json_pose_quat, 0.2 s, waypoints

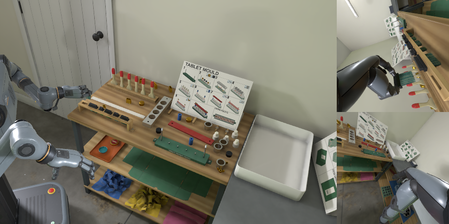R 355 -492 336, 0 0 -100, 100 0 0, 96, tips 17 -13 122, 29 106 123, 6 107 125, -18 107 121. L 465 208 160, 71 65 -28, -71 67 -24, 15, tips 16 -24 123, 25 -66 125, 6 -45 63, -14 -43 56. Base. Camera 414 -1166 1161, 28 71 -65, 95 -32 7
{"right": {"position": [0.355, -0.492, 0.336], "rotation": [0.001, -0.707, -0.707, 0.000], "gripper": 0.096, "thumb": [0.017, -0.013, 0.122], "index": [0.029, 0.106, 0.123], "middle": [0.006, 0.107, 0.125], "ring": [-0.018, 0.107, 0.121]}, "left": {"position": [0.465, 0.208, 0.160], "rotation": [0.581, -0.382, 0.704, 0.145], "gripper": 0.015, "thumb": [0.016, -0.024, 0.123], "index": [0.025, -0.066, 0.125], "middle": [0.006, -0.045, 0.063], "ring": [-0.014, -0.043, 0.056]}, "base": [0.000, 0.000, 0.000]}

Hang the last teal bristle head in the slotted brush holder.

{"right": {"rotation": [0.000, -0.707, -0.707, 0.000]}, "left": {"position": [0.440, 0.215, 0.145], "rotation": [0.626, -0.361, 0.671, 0.165], "gripper": 0.000, "thumb": [0.018, -0.039, 0.120], "index": [0.024, -0.052, 0.120], "middle": [0.006, -0.044, 0.064], "ring": [-0.013, -0.043, 0.057]}}
